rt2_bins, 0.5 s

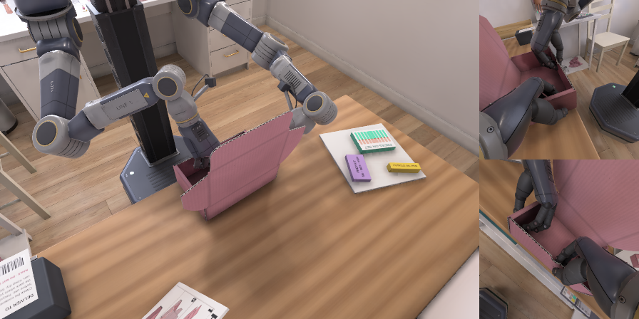R 499 -18 43, -19 0 -98, 96 20 -18, 0, tips 15 38 124, 21 51 125, 5 50 124, -13 46 121, -28 50 109. L 529 116 25, -45 -4 -89, -1 100 -4, 13, tips 18 -37 125, 21 -60 123, 4 -70 124, -12 -65 121, -28 -67 109. Base. Camera 948 -236 639, -51 38 -77, 57 82 2

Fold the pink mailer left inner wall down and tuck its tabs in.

0 128 128 128 128 128 128 255 128 128 128 128 128 128 128 128 128 128 128 128 128 128 128 129 128 128 128 128 127 192 127 151 133 128 121 130 128 128 129 128 123 128 128 125 128 128 128 128
